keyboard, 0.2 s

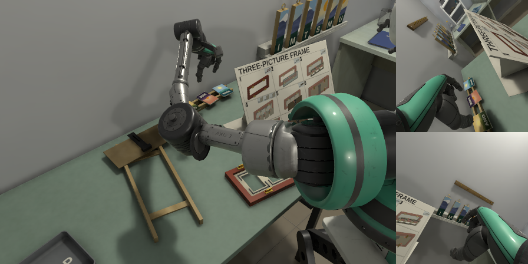R 612 456 1009, -39 82 42, -32 -55 77, 44, tips 15 6 124, 15 87 126, 6 43 74, -10 40 66, -21 39 59. L 33 564 972, -11 99 13, -67 2 -74, 41, tips 15 -8 124, 15 -85 125, 7 -44 74, -10 -40 66, -21 -39 60. Base. Camera 743, 0 64 76, 100 0 0

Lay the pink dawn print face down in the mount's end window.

R> f21 w1 x1 L> f20
